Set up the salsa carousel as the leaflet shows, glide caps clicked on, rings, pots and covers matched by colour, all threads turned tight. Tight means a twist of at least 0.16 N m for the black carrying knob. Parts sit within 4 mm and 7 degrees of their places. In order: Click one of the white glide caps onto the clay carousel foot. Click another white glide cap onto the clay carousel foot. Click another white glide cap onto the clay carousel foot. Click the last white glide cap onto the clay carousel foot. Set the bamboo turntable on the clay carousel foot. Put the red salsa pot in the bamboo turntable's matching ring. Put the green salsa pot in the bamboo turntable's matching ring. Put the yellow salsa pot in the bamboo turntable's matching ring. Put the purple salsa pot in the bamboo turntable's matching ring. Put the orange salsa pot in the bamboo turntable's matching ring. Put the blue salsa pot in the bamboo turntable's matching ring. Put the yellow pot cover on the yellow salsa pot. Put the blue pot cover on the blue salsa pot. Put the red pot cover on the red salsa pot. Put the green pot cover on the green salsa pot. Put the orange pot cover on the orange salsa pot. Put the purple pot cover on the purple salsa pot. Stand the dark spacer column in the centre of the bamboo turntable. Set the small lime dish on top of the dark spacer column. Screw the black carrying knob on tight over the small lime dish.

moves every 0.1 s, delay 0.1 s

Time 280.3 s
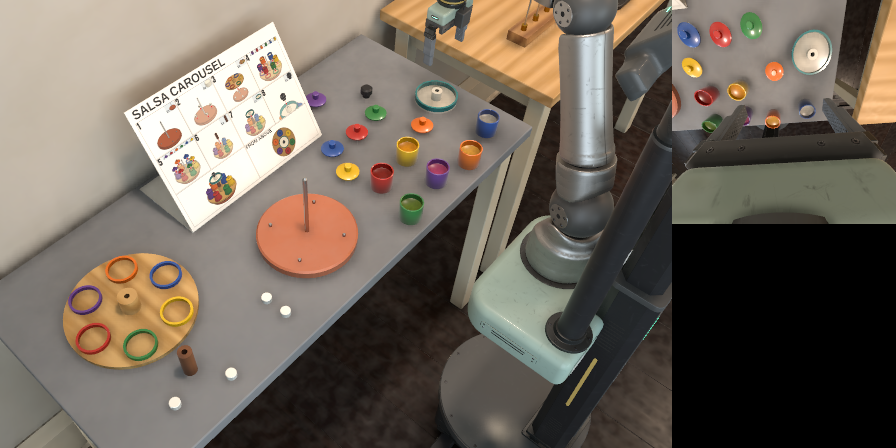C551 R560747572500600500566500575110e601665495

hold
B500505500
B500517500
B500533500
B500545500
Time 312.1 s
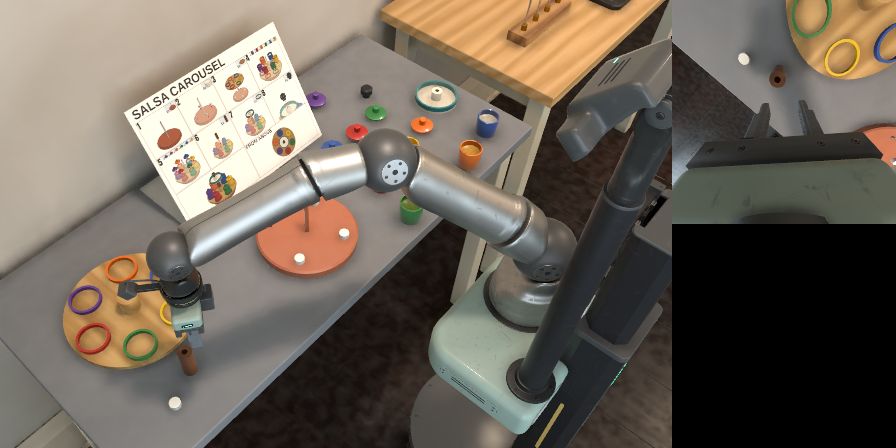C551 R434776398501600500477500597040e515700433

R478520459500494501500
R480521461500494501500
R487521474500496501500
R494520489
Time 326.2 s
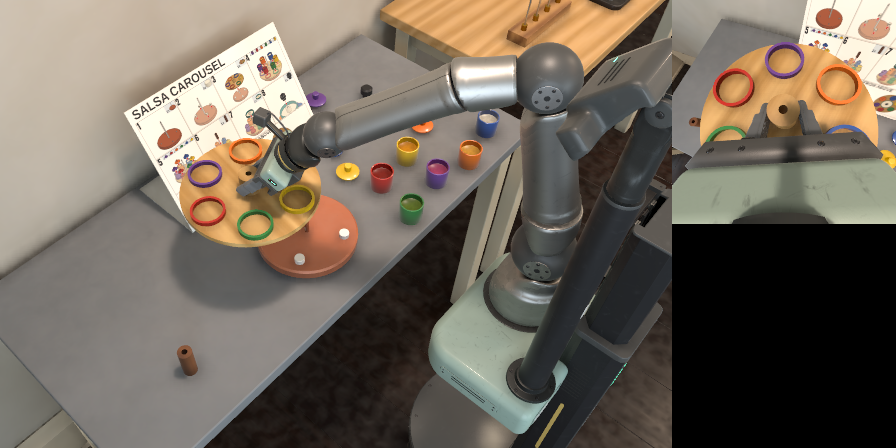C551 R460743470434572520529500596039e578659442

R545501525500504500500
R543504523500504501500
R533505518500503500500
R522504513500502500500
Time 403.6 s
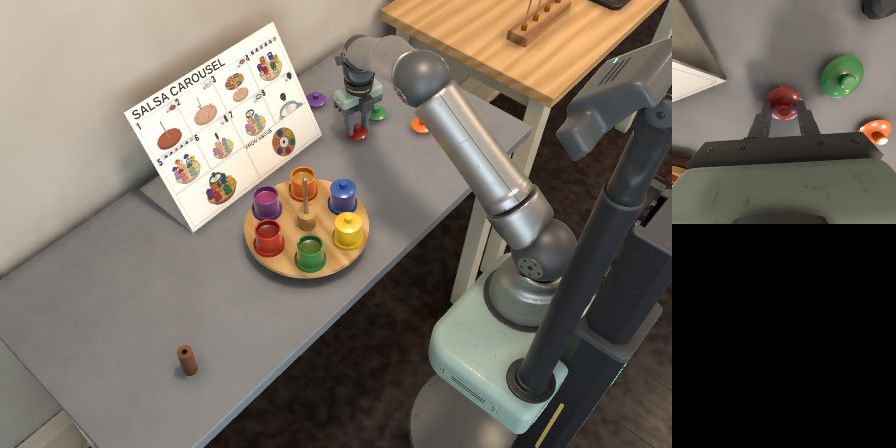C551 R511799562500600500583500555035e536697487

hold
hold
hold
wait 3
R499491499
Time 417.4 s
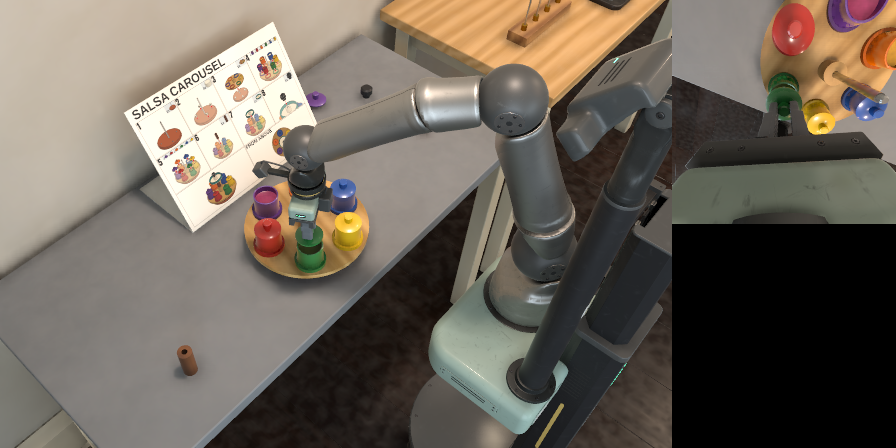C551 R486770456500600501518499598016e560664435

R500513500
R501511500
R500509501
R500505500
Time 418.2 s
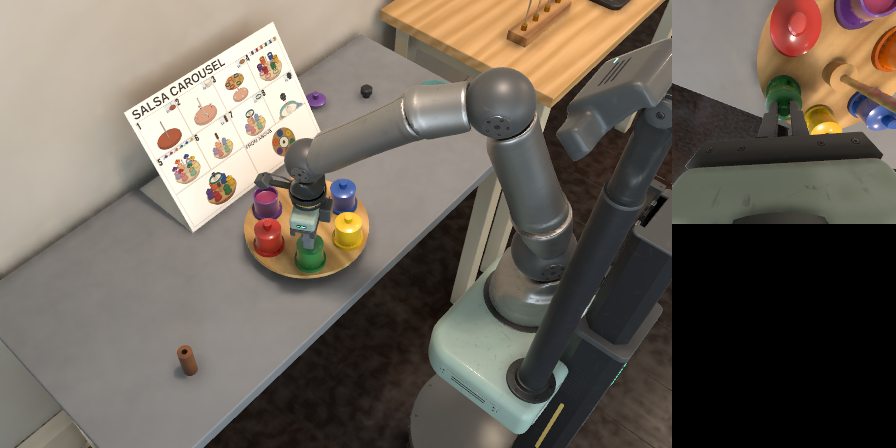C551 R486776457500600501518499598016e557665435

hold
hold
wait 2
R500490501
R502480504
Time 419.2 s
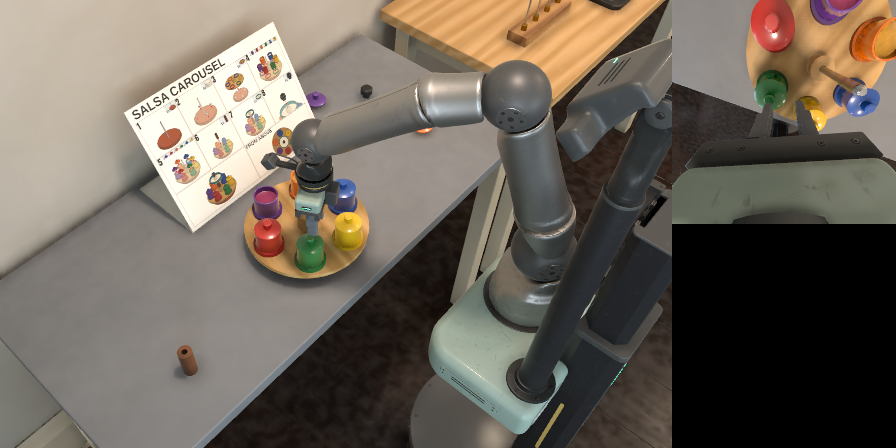C551 R492767466500600501527499596032e565663439

R527498545500512500500
R528500546500512500500
R527502546500511500500
R527504545500511499500
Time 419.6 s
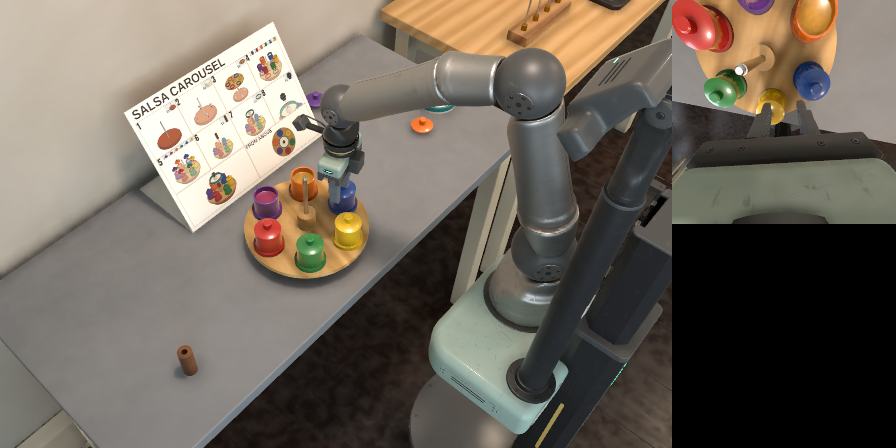C551 R505767489499600500546501589035e568662444

R528507545500513499500
R527509545501514500500e489504510
R526511544501514500500
R526512543500513500500
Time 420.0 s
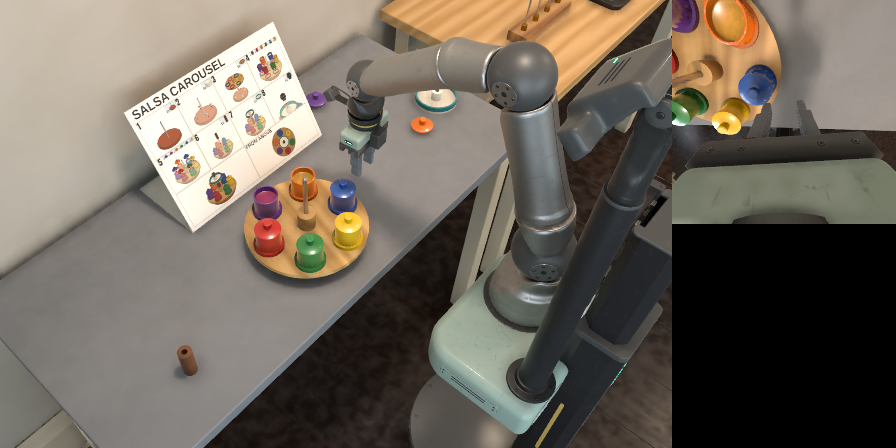C551 R515770506500600500561500579035e564664449

R527513545500513500500
R527513545501512500500
R527513544501512500500
R527513544500512500500
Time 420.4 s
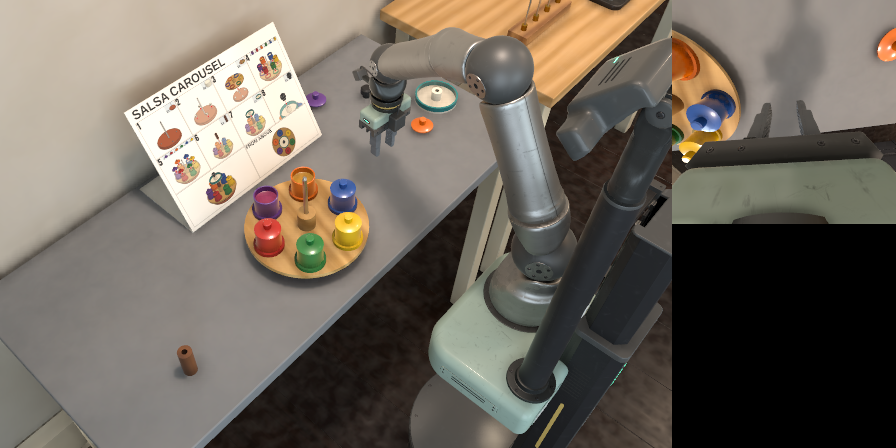C551 R527776526500600500575500566035e558668459

R526513544500512500500
R526513544501512500500
R527512544501512500500
R527512544500513500500
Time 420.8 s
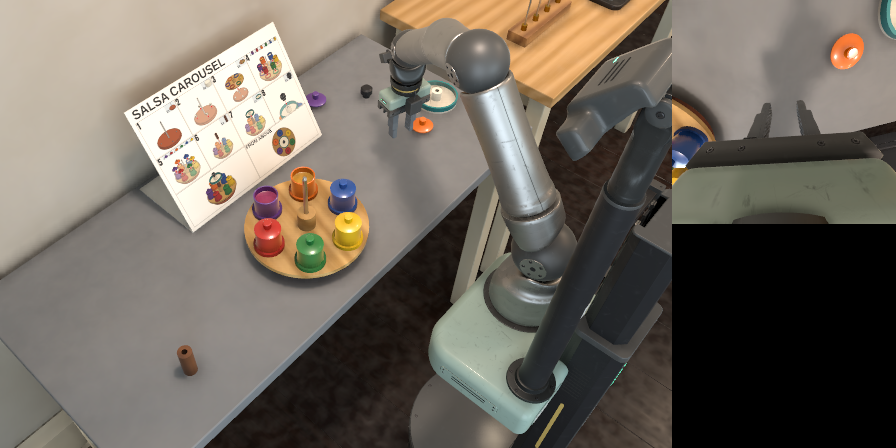C551 R540782549500600500587500549035e553675473

R527513544500513500500e493523534
R525513542501511500500
R519510532501509500500
R514506522500506500500
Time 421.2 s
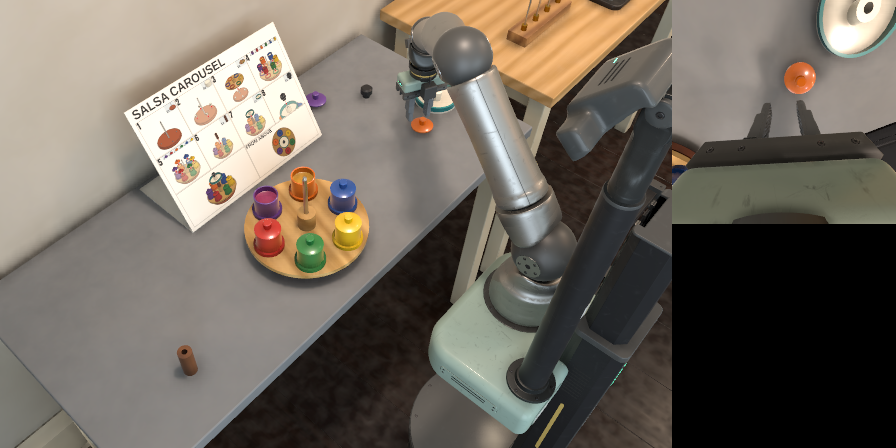C551 R550787565500600500594500534035e551685487

R507503511500503500500
hold
hold
hold
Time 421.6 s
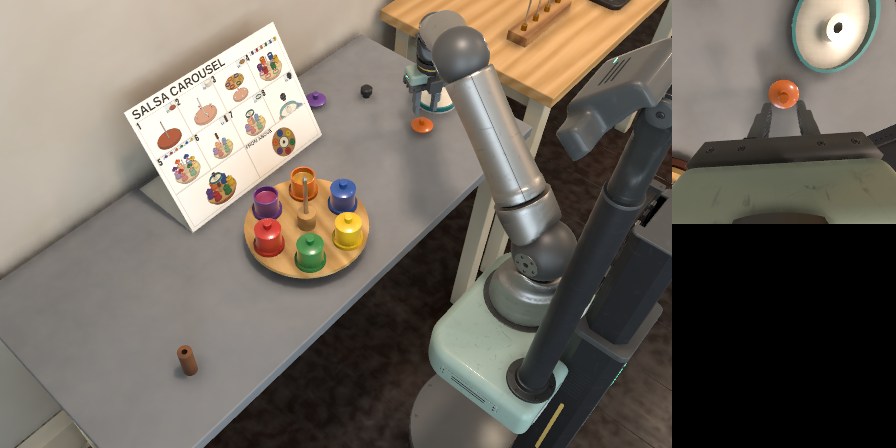C551 R553789569500600499595500530035e552687490

hold
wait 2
R500506500
R500513500
R500519500
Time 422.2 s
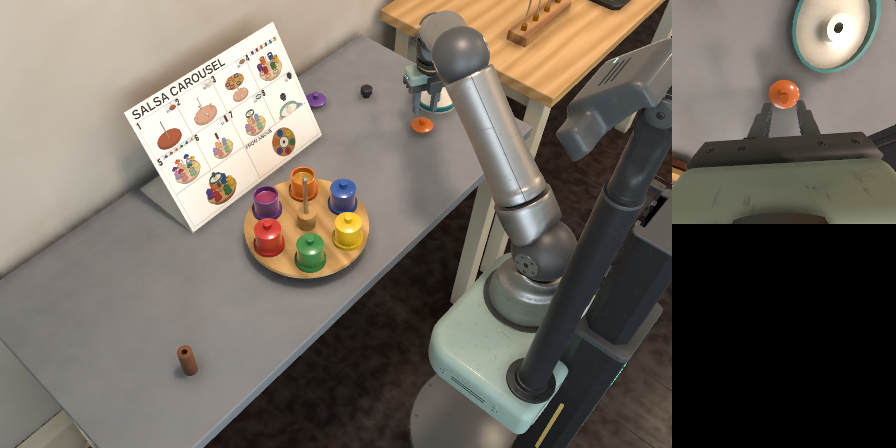C551 R553791569500600500595500530035e551688491

R500520500
R500516500
R500510500
hold
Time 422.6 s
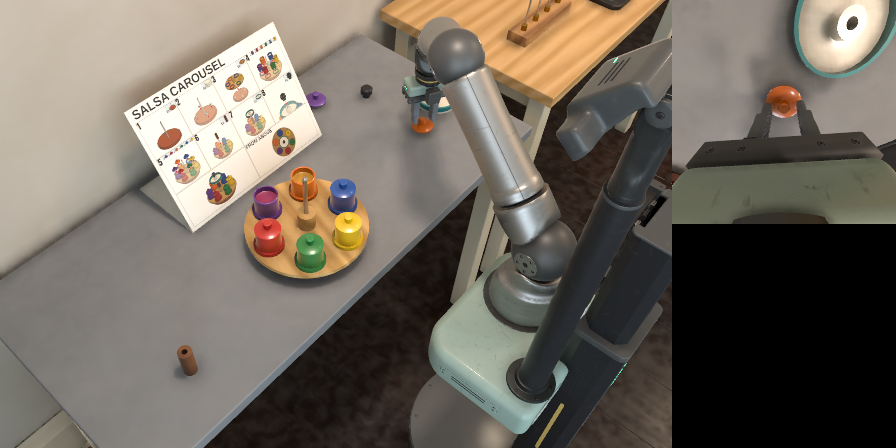C551 R553798569500600500595500530035e550690493

hold
R500500500501500500464
hold
hold
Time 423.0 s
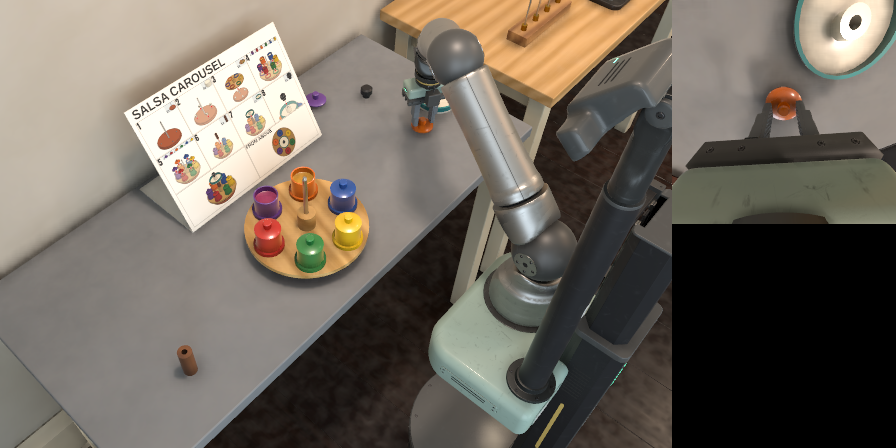C551 R553798569500600500595500530017e550690493

R500500500
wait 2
R499490499
R495480496
R484475486500496500500
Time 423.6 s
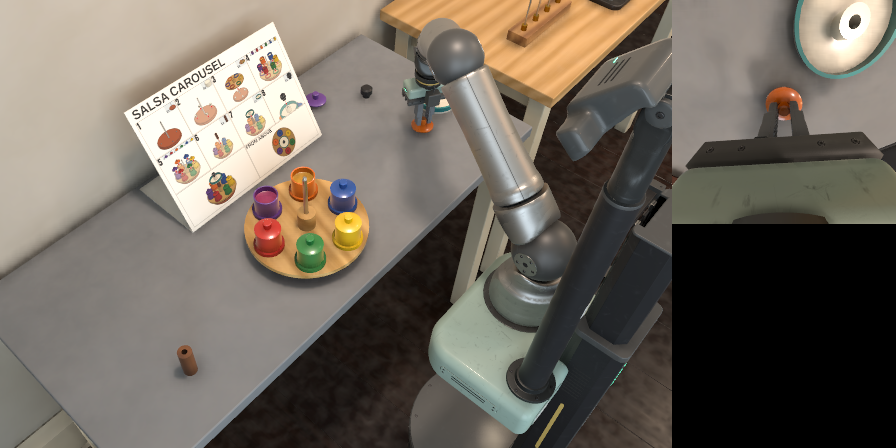C551 R552794568500600501595500530016e551688491

R473475476499491500500
R466475470500490500500e494482469
R464477468500490500500
R462479466499489499500
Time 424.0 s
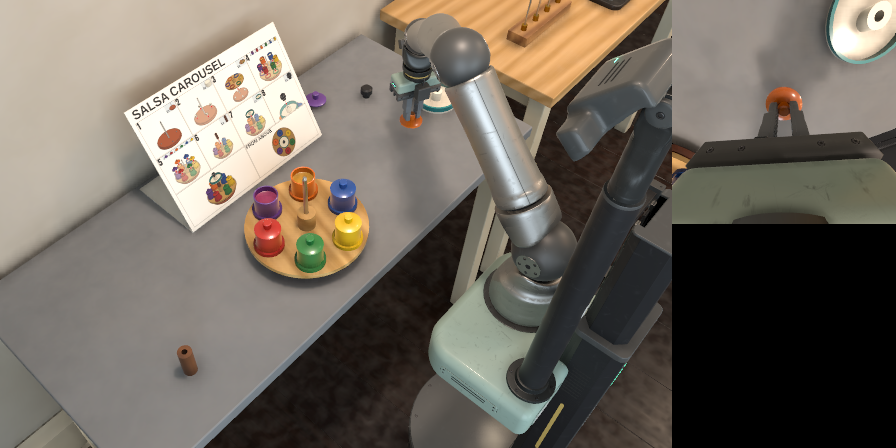C551 R540785558500600501591500542016e549680478

R463480467500489499500
R462482467500489500500
R461483466499489501500
R461485465499489500500
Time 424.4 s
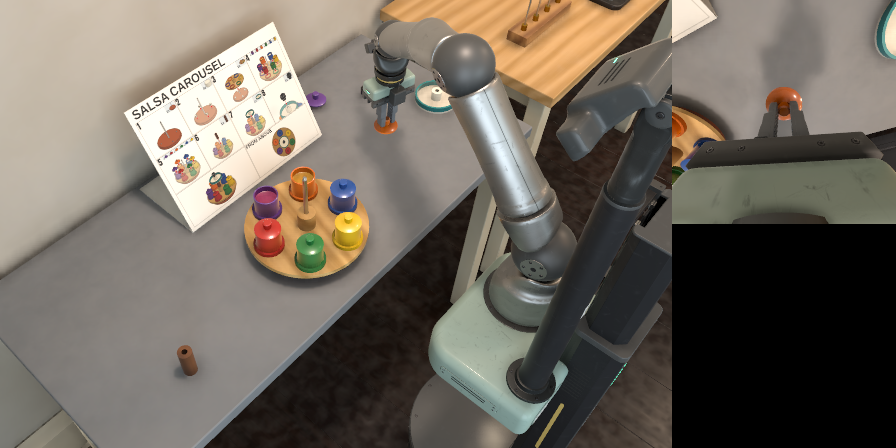C551 R523776543500600501582500557016e550674466

R461487465500489500500
R460490465500488500500e496496479
R460492465500488500500e494498481
R459493465500489500500e494499484
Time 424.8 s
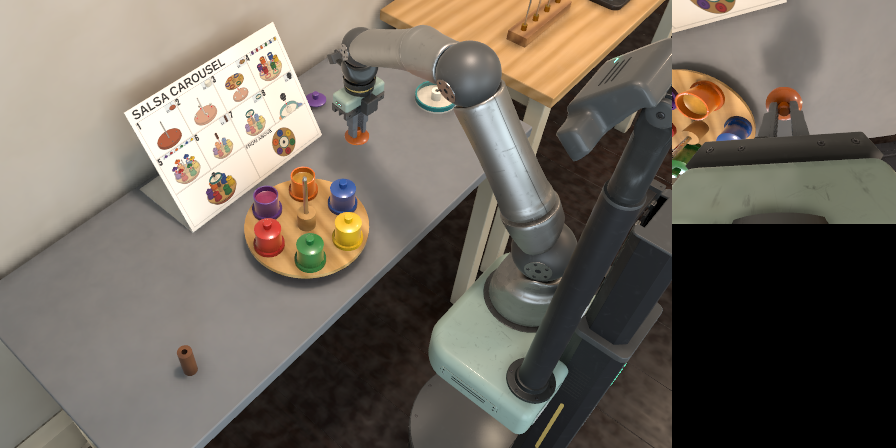C551 R506771527500600501571500570016e549672457

R460494465500489501500e493501486
R460496465500488501500
R461496465500489500500
R469497473500491500500
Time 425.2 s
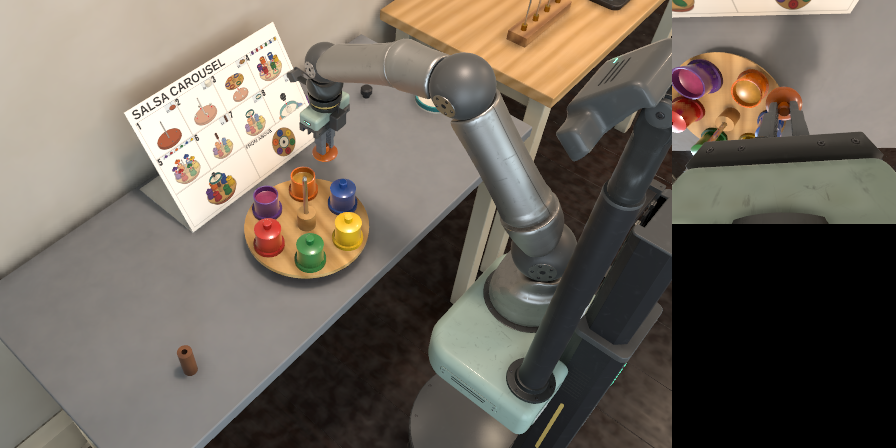C551 R488768511499600501557500582016e545673450

R479499482500494500500
R490499491499497500500
hold
hold
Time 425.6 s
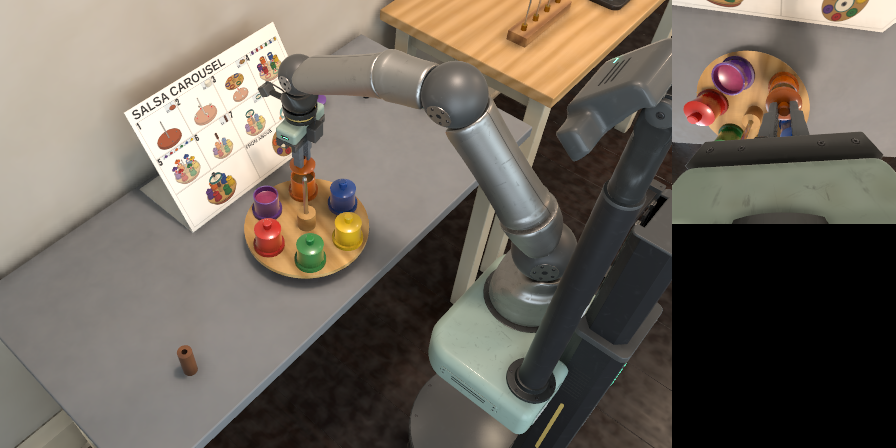C551 R480768504500600500551500586016e543674449

hold
hold
hold
hold
R500506500
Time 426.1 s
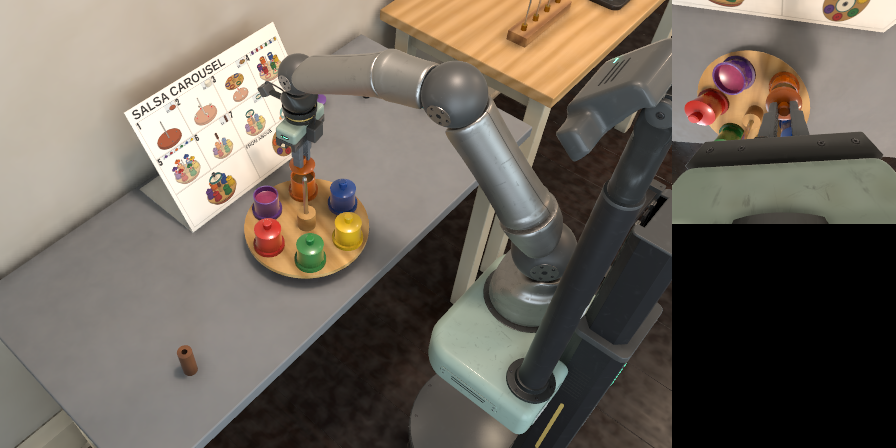C551 R480768504500600500551500586016e544674449

R500512500
R500515500
R500514500
R500512500
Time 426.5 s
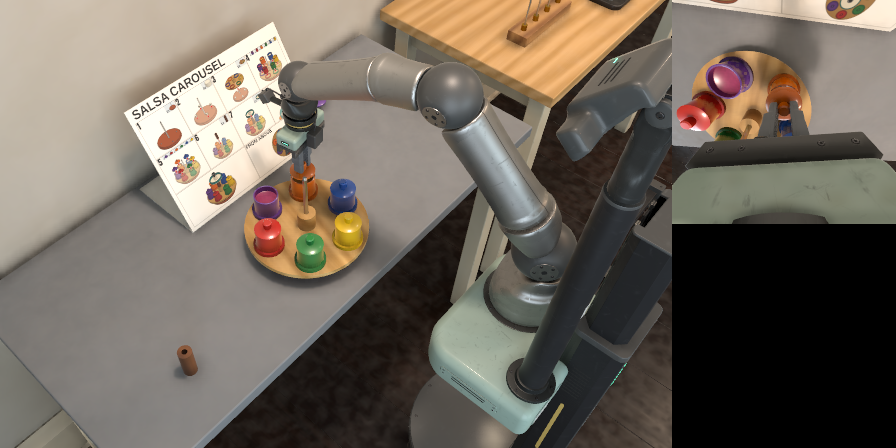C551 R480773504500600500551500586016e541675450

R500509500
hold
hold
hold
R500501500500500500516
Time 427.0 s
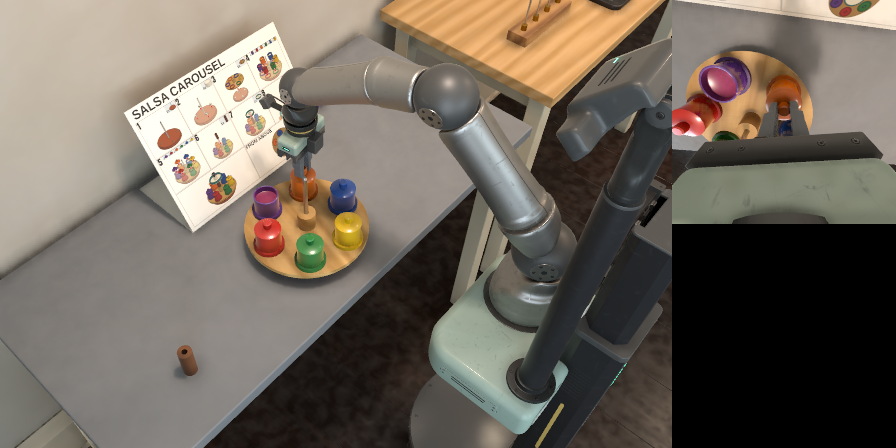C551 R481776504500600500551500586016e541676450

hold
hold
hold
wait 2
R500489500
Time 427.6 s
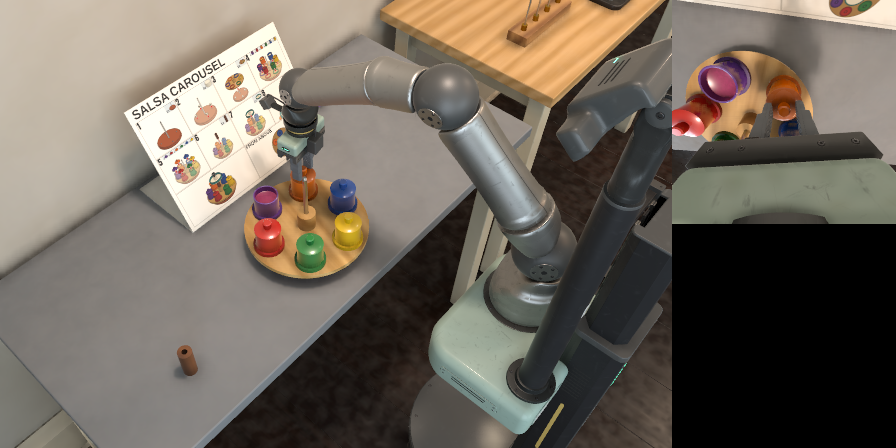C551 R481776504500600500551500586032e541676450

R501478503
R508472515501499502500
R516473529502498503500
R523484539502497504500
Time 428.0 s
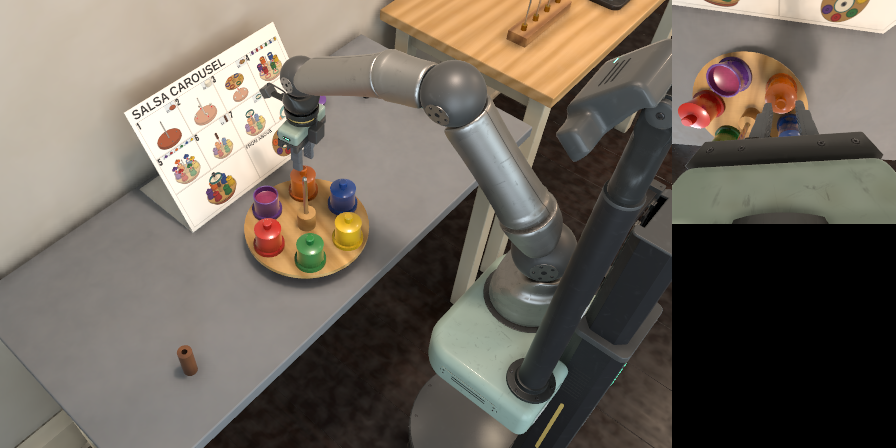C551 R484765511497600502550500587032e546672452

R525498545502496504504
R526505548502496504500e504503519
R525506549502496504500e502505521
R520507550503496504500
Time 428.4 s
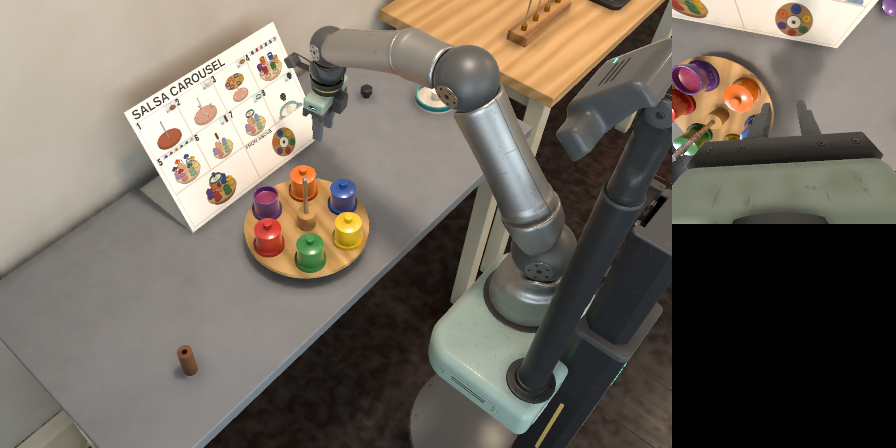C551 R494765529491600504545500589036e549673461

R515510552503496505500
R507513552503497505500
R500515553502497505500
R493518551502496505500
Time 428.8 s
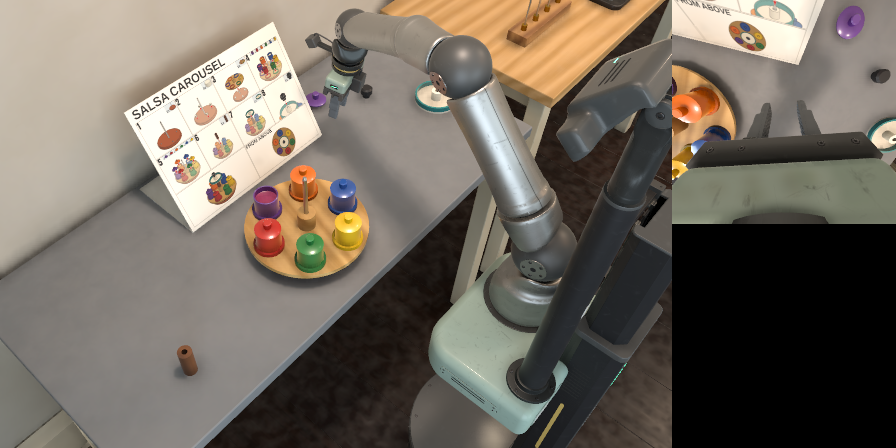C551 R498771555483598507539500592036e547681476

R488520549502496505500
R482521548502496504500
R479522548503497504500
R478522546503497505500
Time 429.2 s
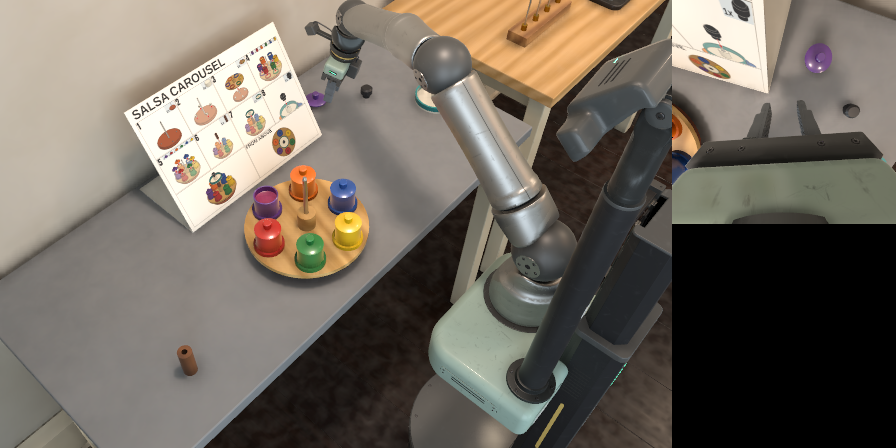C551 R493779574478597508534500594036e543697494

R478520544502497505500
R483517535501498504500
R488512524501499503500
R493504512501499502500
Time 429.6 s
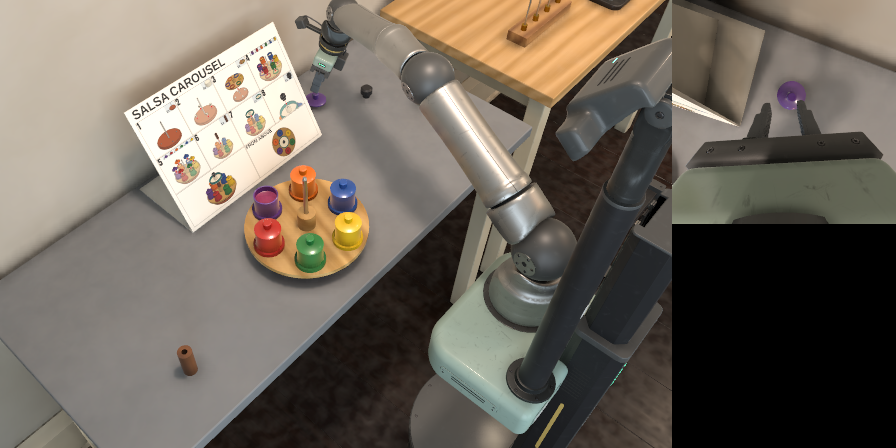C551 R485787591472595509530500595036e542717507

hold
hold
hold
hold
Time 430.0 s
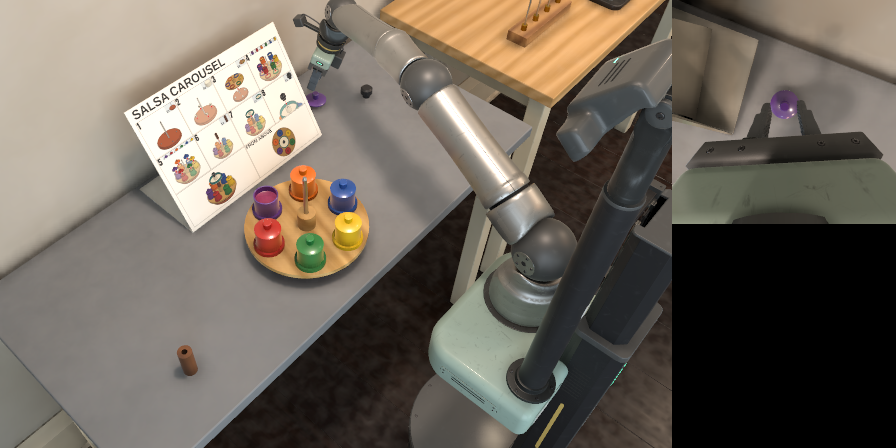C551 R484787593470595509530500596036e542718508

hold
R500501500
hold
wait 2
R500506500
